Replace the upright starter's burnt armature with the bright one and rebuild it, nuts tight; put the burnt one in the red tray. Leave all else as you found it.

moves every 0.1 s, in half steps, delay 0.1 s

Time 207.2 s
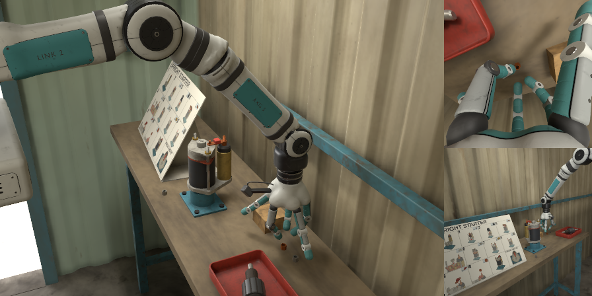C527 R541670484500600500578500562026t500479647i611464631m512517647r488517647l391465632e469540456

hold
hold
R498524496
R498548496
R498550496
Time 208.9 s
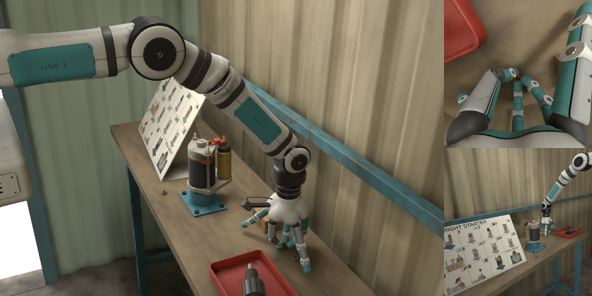C527 R540680484500600500578500562009t500488647i609465633m507510647r492511647l391465633e470549456

R497490498i496501503m494493495l506502505
R496476500500496500500i498501502l506502504
R494450506501488498500t500508495i499500501m496495496r504494496l506502504
R488430516500478500500t500508496l505502504
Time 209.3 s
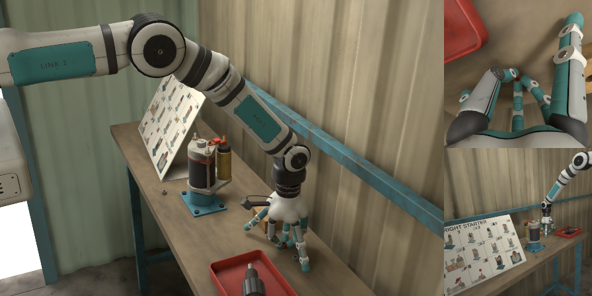C527 R540678484500600500578500563008t500488647i600467640m507509647r492511647l397467638e470546456

R477412533500466500500t500508495i499500500r505493496l506502504
R468406548500456500500t500508496m496495497r504493496
R460408560499450502500r505493496l501500500
R456414567499448502500t500509495m495494496r505492495l500500499
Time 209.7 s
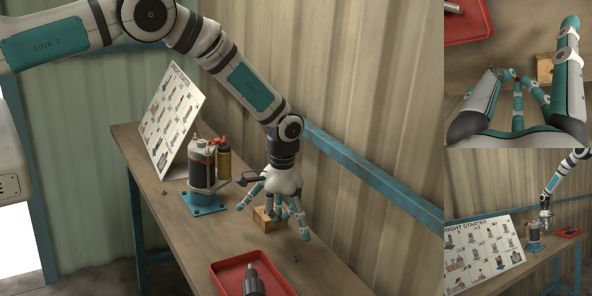C527 R536661491501600500560499580009t500488647i597468642m507509646r492511647l405469643e465530459

R454420570499446502500t500511494m495493495r506491495l501500500
R450424573500446500500m494492495r506491494l503501502
R448430576502450501500l505502502
R449432579502454501500l504501502
